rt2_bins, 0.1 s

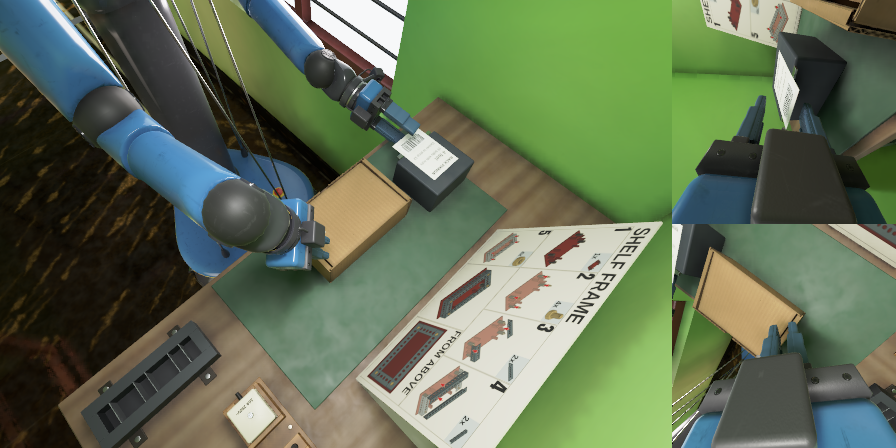R 597 -82 142, 14 40 -91, 68 -70 -21, 14. L 520 237 91, 95 19 -25, -26 0 -97, 50. Base. Camera 786 -231 730, -31 31 -90, 69 72 1

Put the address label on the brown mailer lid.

0 128 128 128 128 128 128 239 128 128 128 128 128 128 228 128 128 128
